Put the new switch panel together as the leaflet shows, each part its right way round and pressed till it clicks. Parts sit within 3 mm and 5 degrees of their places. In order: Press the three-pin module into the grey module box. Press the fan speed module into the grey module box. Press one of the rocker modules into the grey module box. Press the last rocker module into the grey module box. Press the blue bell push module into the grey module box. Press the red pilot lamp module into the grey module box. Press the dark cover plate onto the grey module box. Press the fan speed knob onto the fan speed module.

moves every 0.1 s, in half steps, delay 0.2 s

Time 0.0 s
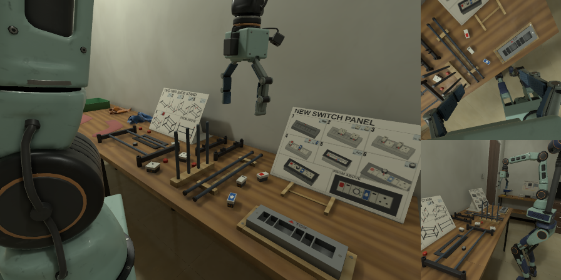C522 R521530384501600500546500411138e469445314

hold
B500501501
B501504503
B502509507
B503514511
B504518514
B505521516
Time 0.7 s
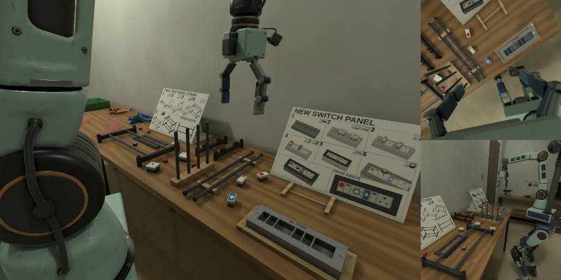C522 R519530387501600500548500412138e467445318

B506524519
B506528522
B506531524
B507533526
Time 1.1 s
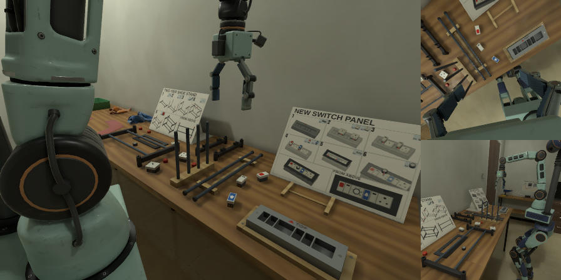C522 R512530400501600500552500415138e463445329

B508535528
B508536528
B508538529
B508538530
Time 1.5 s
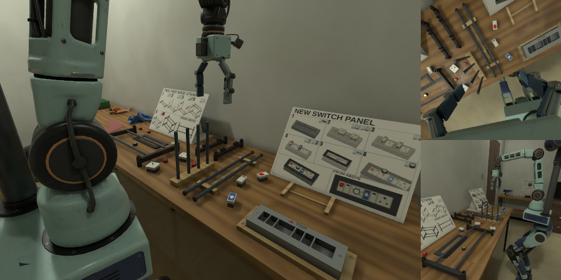C522 R499530420501600500559500419138e456445345

B507538530
B507537529
B507535527
B508534526
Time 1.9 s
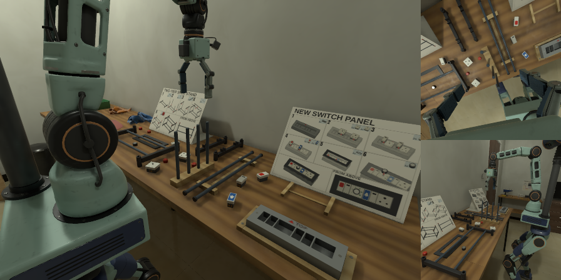C522 R480530443501600500567500426138e447445362

B507532525
B506529523
B505525520
B505522518
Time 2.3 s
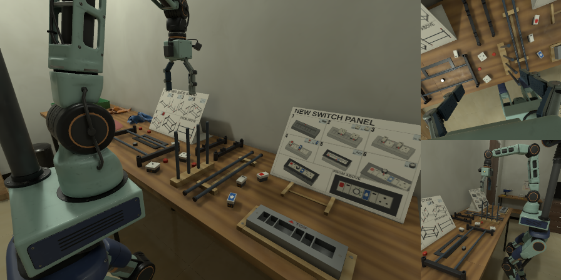C522 R467530457501600500572499430138e438445376

B505519515
B504515511
B502510508
B501506505
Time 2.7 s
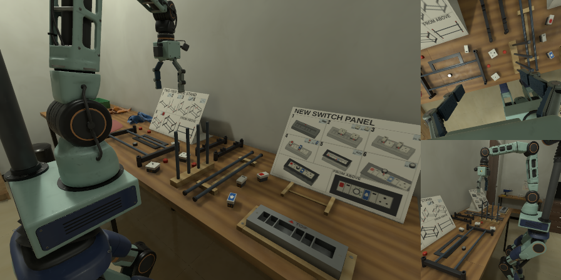C522 R456530467501600500575499434138e432445384

hold
hold
hold
hold
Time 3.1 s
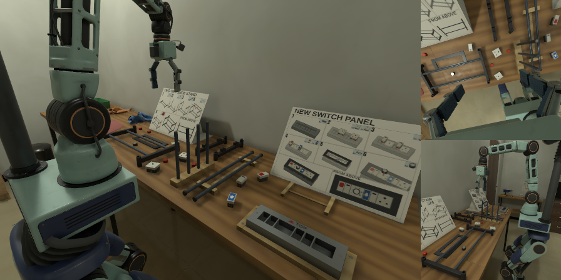C522 R454530470501600500576500435138e431445385

hold
R508526500500514500493
R518554499500532500476
R527578501500554500500
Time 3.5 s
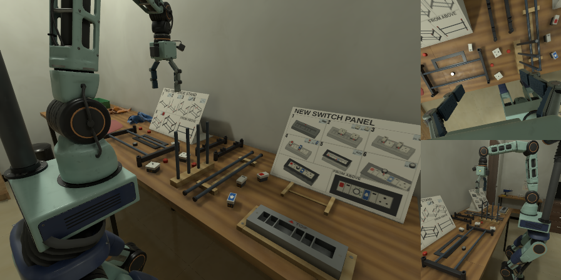C522 R454530470501600501575500434138e431445386

R533592499500574500465
R533596499500582500500
R533598499500582500474
R533598499500582500500
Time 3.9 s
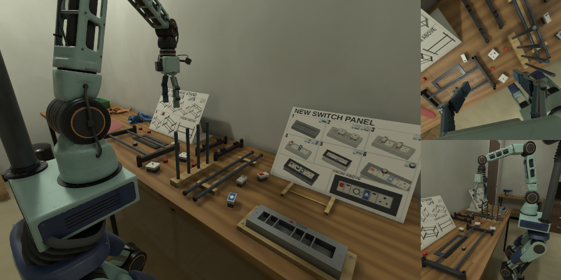C522 R460548469500600500538500408099e436447392

R531598500500580500477
R529600498501574498500
R525594499501562498500
R516574500502534499500
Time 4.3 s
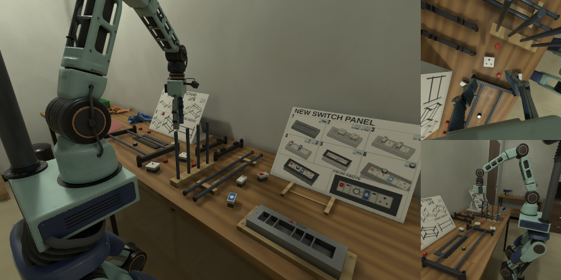C522 R467571469499600499478499403068e443452402

R510554499502510499500
R503528497
hold
hold
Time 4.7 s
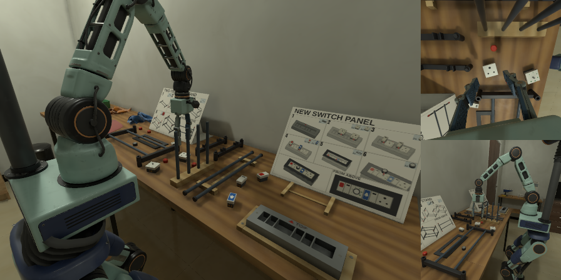C522 R470586469500600500457500410068e446456409

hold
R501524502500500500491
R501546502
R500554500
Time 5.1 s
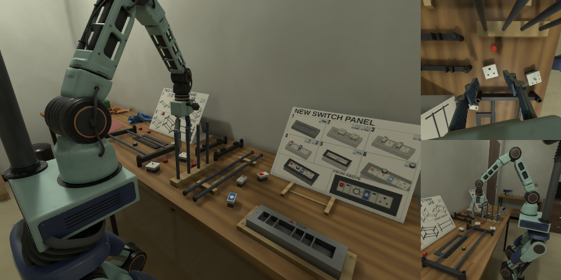C522 R470586469500600500457500410068e447457409

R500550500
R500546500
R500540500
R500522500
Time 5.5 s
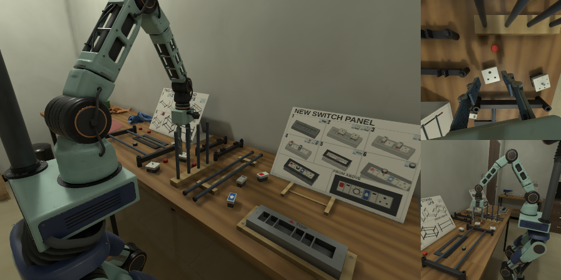C522 R470599469500600500457500410059e450462416

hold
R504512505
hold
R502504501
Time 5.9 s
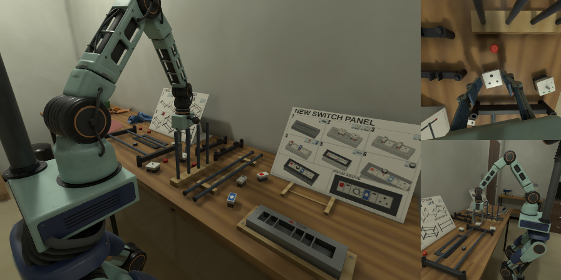C522 R470601469499600499457499410058e450463417

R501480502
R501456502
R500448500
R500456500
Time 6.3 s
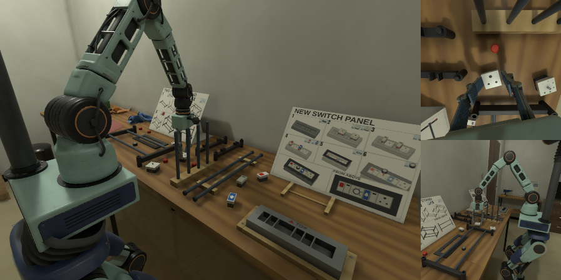C522 R470598469500600500457500410058e449461415

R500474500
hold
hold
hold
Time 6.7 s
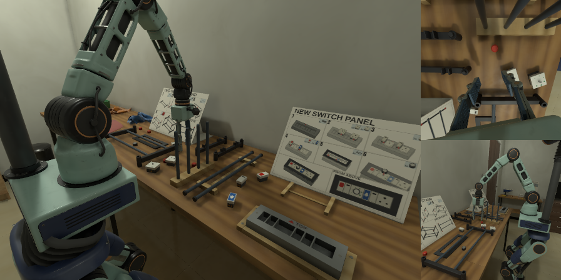C522 R470591469500600500457500410059e447458411

R487506489500496500500
R471514477500492500500
R455520465500488500500
R447522458500488500500
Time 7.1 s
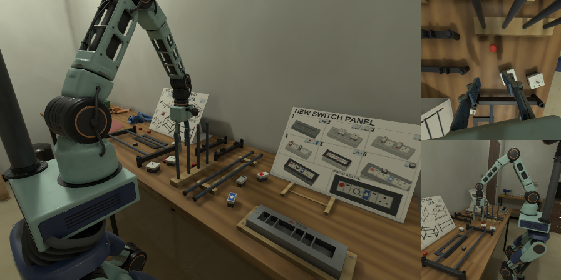C522 R466593466500600500461500408059e446457410

R457528464500490500500e493496496
R473532478500492500500e502506508
R489532491e507512517
R495528497e508512521
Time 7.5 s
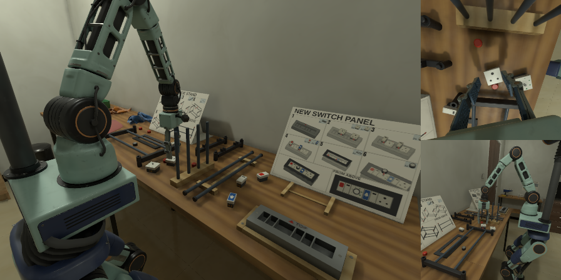C522 R458598460500600501467501406059e444456410

R500516500e506508513
R502506499e503504503
Re502502499
hold
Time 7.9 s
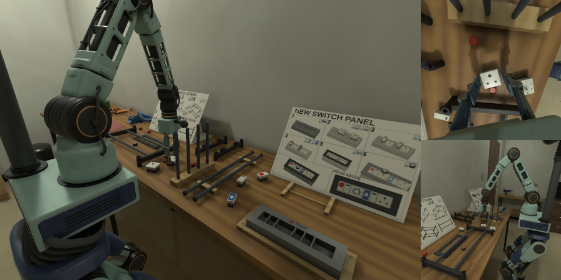C522 R457602459500600500467500405059e445458413

R500500500500500500475
hold
hold
hold
hold
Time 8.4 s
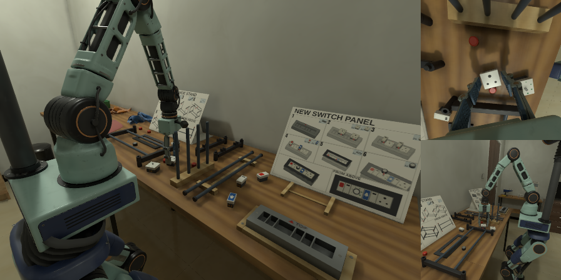C522 R457602459500600500467500405047e445458412

hold
R500494500
R500472500
R501444502
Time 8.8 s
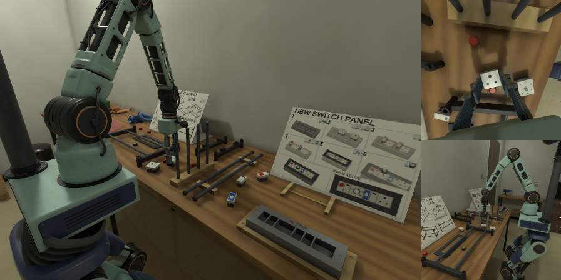C522 R457602459500600500467500405045e445458412

R513418511498498501500
R531408523498496501500
R561422535498490501500
R588444542500486500500
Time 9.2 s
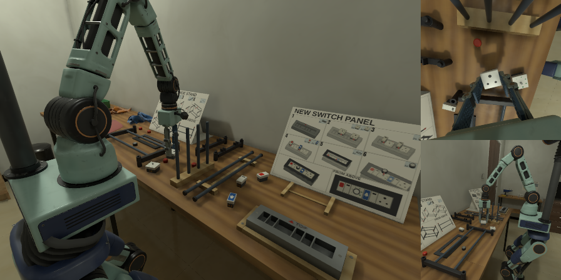C522 R461585462500600500469500405045e442452403

R607468541500482500500
R617484534500478500500
R622492523500478500500
R623496510502478499500e565532509
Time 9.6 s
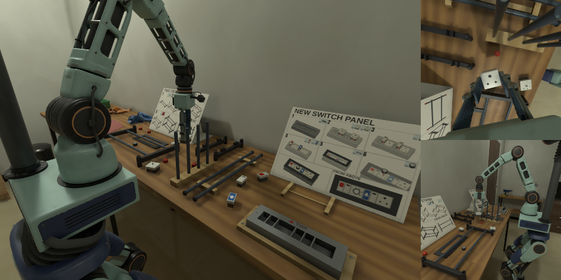C522 R479577469500600499480499402045e451456406

R621498494501478498500e564530499
R621498479501478498500
R614498461502478499500
R604496441502478499500
